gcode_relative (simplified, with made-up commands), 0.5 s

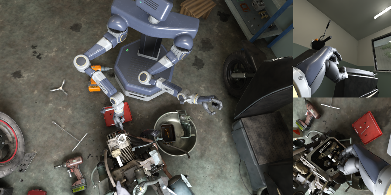R 614 -32 358, 70 58 -43, -20 -41 -89, 15, tips 14 32 124, 24 62 126, 6 62 125, -10 40 64, -22 40 58. L 453 484 677, 66 75 4, 41 -32 -86, 12, tips 18 -28 106, 17 -66 108, 6 -43 74, -10 -40 66, -22 -39 60. Base. Camera 881 62 1641, -38 1 -92, -24 97 11

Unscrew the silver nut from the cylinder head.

T1 G91 G1 X0.6 Y-0.6 Z-0.9 A37.6 B39.5 C-13.1 S15.5
T1 M100 (ring) 0.0 -0.1 1.3
T1 M100 (little) 0.6 -0.3 1.2
T2 G91 G1 X0.0 Y-0.3 Z0.2 A0.0 B0.0 C0.0 S12.8
